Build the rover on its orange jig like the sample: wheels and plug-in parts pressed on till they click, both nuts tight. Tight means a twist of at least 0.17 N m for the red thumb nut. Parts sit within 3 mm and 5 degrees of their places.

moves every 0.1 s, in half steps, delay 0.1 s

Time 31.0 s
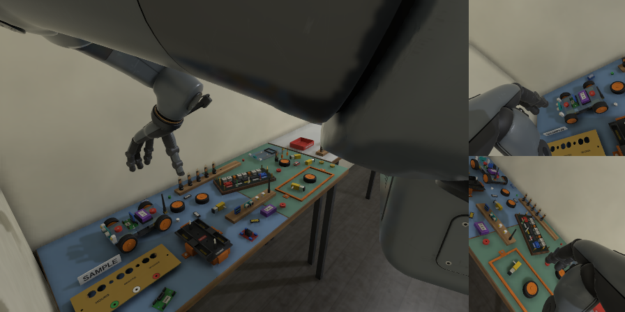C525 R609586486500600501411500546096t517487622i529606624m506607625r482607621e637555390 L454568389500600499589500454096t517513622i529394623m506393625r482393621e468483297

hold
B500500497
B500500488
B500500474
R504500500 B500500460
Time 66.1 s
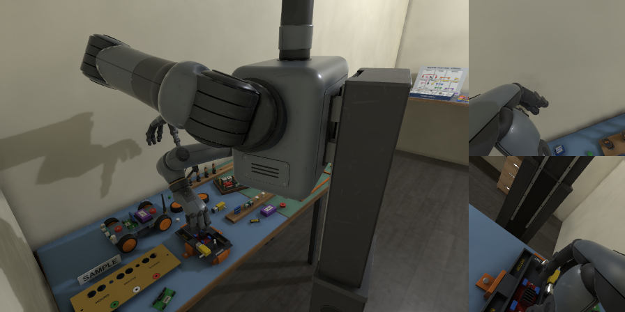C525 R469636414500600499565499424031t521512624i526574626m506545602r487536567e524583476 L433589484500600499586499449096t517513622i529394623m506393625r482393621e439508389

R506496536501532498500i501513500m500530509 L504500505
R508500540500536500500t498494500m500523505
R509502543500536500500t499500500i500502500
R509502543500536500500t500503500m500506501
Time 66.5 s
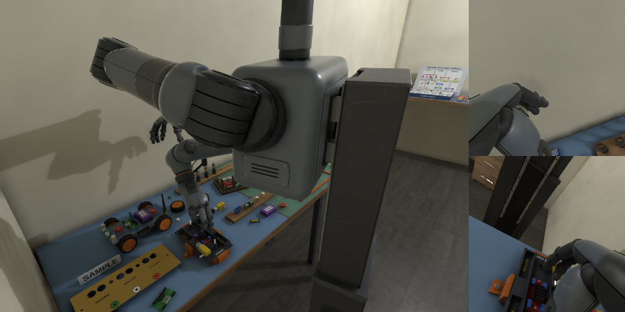C525 R470634422501600499546499411078t517496623i528594625m506587623r487540567e533584481 L434589486500600499586500449096t517513622i529394623m506393625r482393621e441509392

R509502543500538500500t500504500
R509504543500538500500m500502500
R507504542500536500500
R507504542500536500500
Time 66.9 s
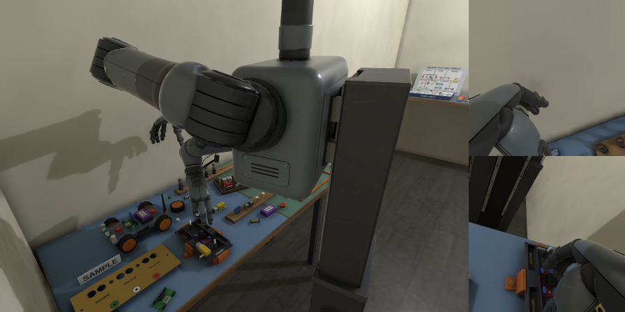C525 R472635431500600499520499402077t517499624i528593625m506593624r487540567e545584485 L434590486500600499586500449096t517513622i529394623m506393625r482393621e441509392

R509506543500536500500
R509506543500536500500
R508506540500536500500
R509506543501538498500
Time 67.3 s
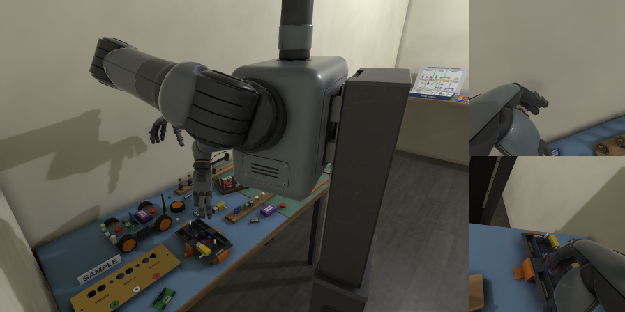C525 R473636440500600499493499400077t517500624i528593625m506594624r487540567e556583487 L434590486500600499586500449096t517513622i529394623m506393625r482393621e441509392

R509508543503538499500
R508508540502536501500
R509510543500536500500
R509510543500536500500
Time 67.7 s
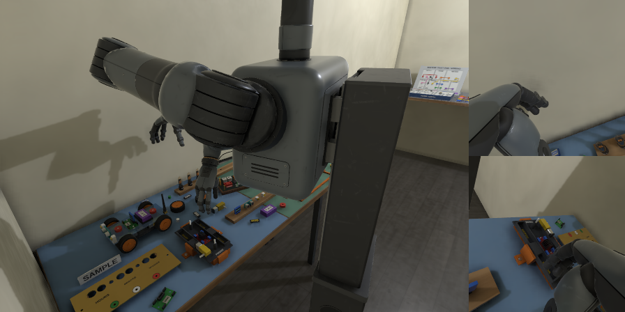C525 R475637450500600500466500406077t517500624i528593625m506594624r487540567e567582487 L434590486500600499586500449096t517513622i529394623m506393625r482393621e441509392

R509512543500536500500
R508514540500536500500
R507516538501534498500e533504481
R505520529503524499500
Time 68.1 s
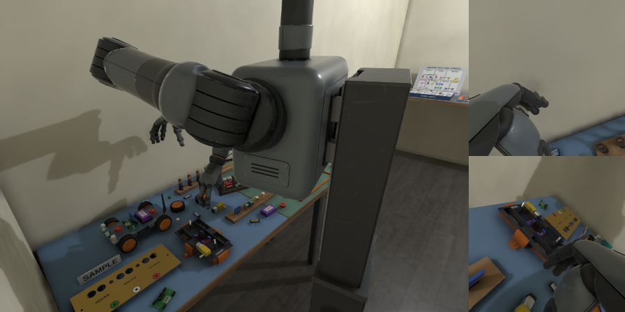C525 R477640459500600499442499419077t517500624i528593625m506594624r487540567e576581485 L434590486500600499586500449096t517513622i529394623m506393625r482393621e441509392

R503522518502516501500
R502514508
R501506503500502500500
hold
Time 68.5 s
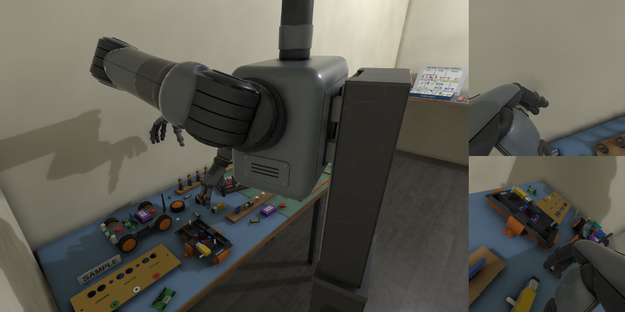C525 R478644463500600500431500427077t517500624i528593625m506594624r487540567e579582482 L434589486500600499586500449096t517513622i529394623m506393625r482393621e441509392

hold
R508512491
R516524486501500498500
R514530490
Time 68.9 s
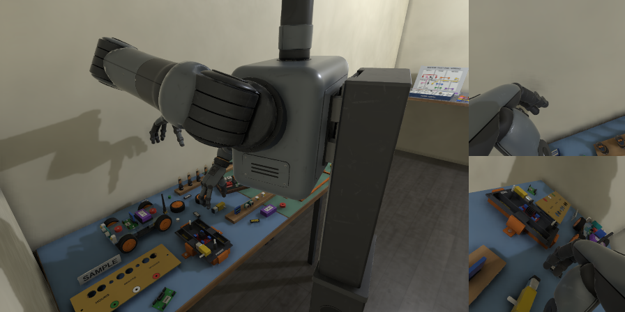C525 R478645463500600500431500427077t517500624i528593625m506594624r487540567e580582482 L434590486500600499586500449096t517513622i529394623m506393625r482393621e441509392

R508526495
R503516499
R500506500
hold
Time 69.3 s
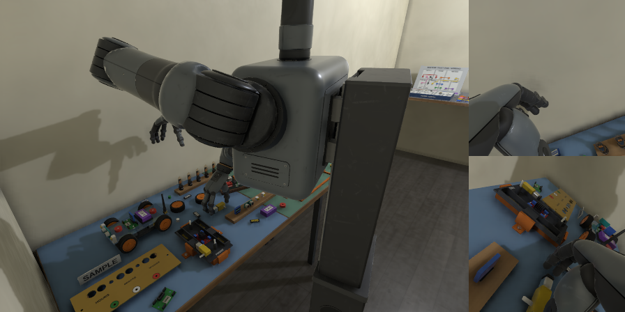C525 R481650462501600500431501427077t517500624i528593625m506594624r487540567e581583480 L434589486500600499586500449096t517513622i529394623m506393625r482393621e441509392

hold
Rt500503500i500498500m500497500
Rt500508500i499492500m500491500
Rt500512500i499489500m500488500
Rt500511500i499489500m500490500
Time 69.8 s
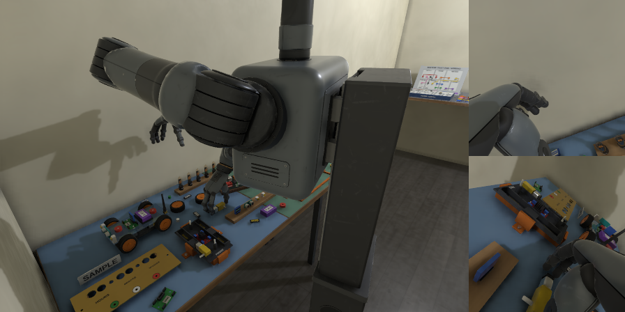C525 R481650461501600500431501427067t517505624i527588625m506588624r487540567e581583480 L434589486500600499586500449096t517513622i529394623m506393625r482393621e441509392

Rt500505500i500499500m500498500r500500499
Rt500513499i500497500m500495499r500500497
Rt501522497i499492499m500491498
Rt501522497i499490499m500489498r500500497
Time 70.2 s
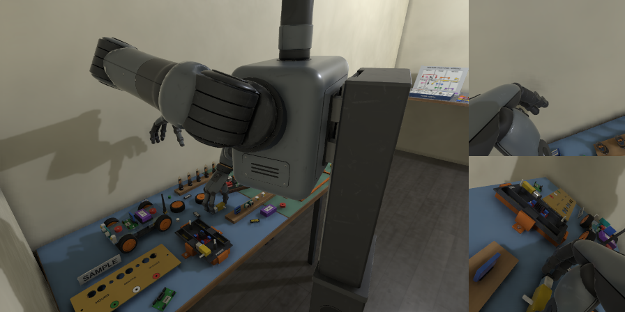C525 R480650462501600500431501427057t517511624i527584625m506584624r487540565e581583480 L434590486500600499586500449096t517513622i529394623m506393625r482393621e441509392

Rt502524497i499487499m500485498r500500497
Rr500500497
Rr500500497
Rm500486497r500500497
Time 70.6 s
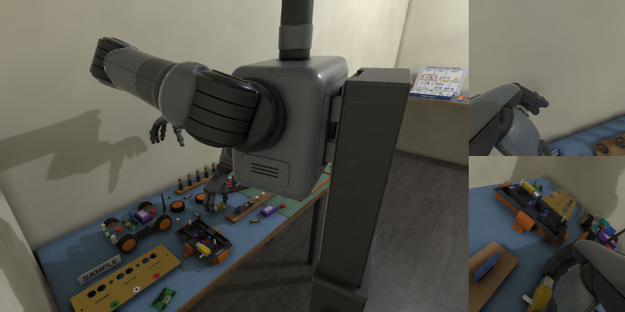C525 R480650462501600500431501427055t517511624i527583625m506583625r487540562e581583480 L434590486500600499586500449096t517513622i529394623m506393625r482393621e441509392

hold
R500496500t502525496r500501497 L498498496
R498482496500496500500 L488492481
R496466491500490500500 L476482459
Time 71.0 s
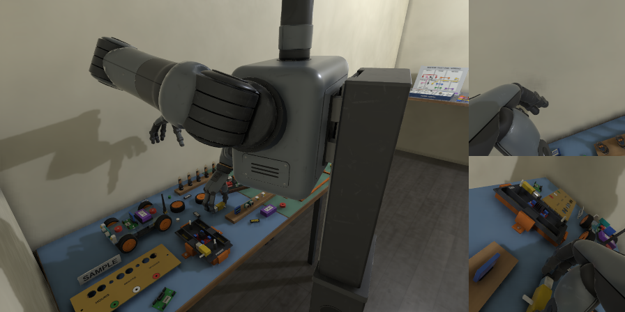C525 R481650462501600500431501427055t517511624i527582625m506583625r487541558e581583480 L434589486500600499586500449096t517513622i529394623m506393625r482393621e440509392

R494462482500480500500r500501499 L462472436
R493468477500470500500 L453468421
R491474473500466500500 L448466413
R490480475500464500500 L448464413
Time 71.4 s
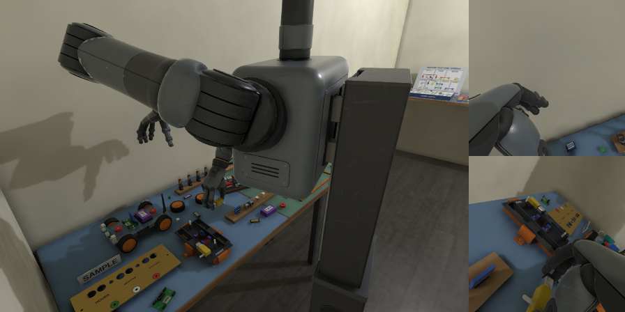C525 R479642458500600501445501417055t517511624i527582625m506583625r487542557e577581484 L425583472500600500586500449096t517513622i529394623m506393625r482393621e434503380

R490484475500464500500 L450464417
R491484473500464500500 L453468421
R491486473498464499500 L463474435
R490488475498464499500 L475482454
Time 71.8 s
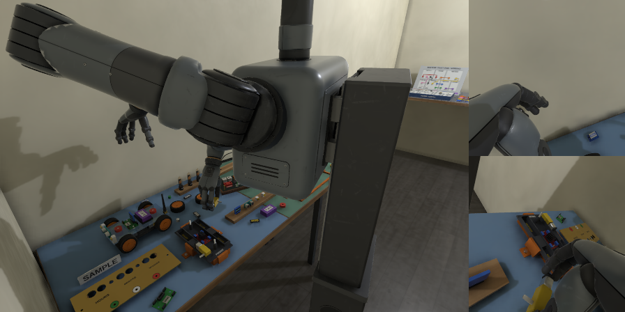C525 R477639452500600501469501405055t517511624i527582625m506583625r487542557e569580488 L415576454500600500586500449096t517513622i529394623m506393625r482393621e429497360

R490490475500466500500 L486490477
R491490476500466500500
R491490476500464500500
R490490475500464500500
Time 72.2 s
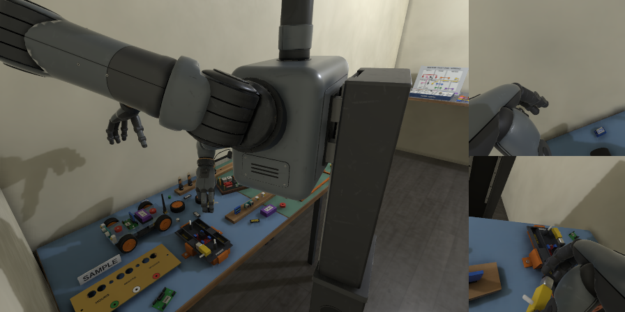C525 R475637447500600501495501400055t517511624i527582625m506583625r487542557e559581489 L412574450500600499586500449096t517513622i529394623m506393625r482393621e428496353

R491492473498464499500
R490494475500464500500
R488494474500466500500
R491494473500466500500
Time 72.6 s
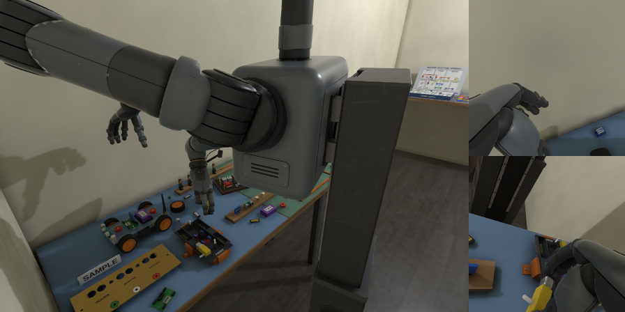C525 R472635441500600501522501402055t517511624i527582625m506583625r487542557e548580489 L412574450500600499586500449096t517513622i529394623m506393625r482393621e428496353

R490494475500464500500
R490496475500464500500
R490498475498464499500
R493500474500466500500
